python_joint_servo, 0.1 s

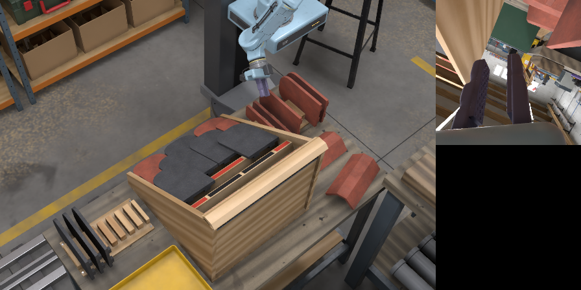R joints 24 45 -43 135 -23 -83 14, 399 -368 175, 78 -32 -53, -4 83 -56, 20. Torso joints 503. Base. Camera 1312 -1404 1723, -44 39 -81, 65 76 2
arm.servo_j([0.420, 0.781, -0.757, 2.351, -0.405, -1.450, 0.238])
arm.gripper.move(0.020)
torso.move(0.503)
base.move(0.000, 0.000, 0.000)

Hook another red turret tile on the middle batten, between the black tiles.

arm.servo_j([0.421, 0.739, -0.744, 2.365, -0.548, -1.367, 0.364])
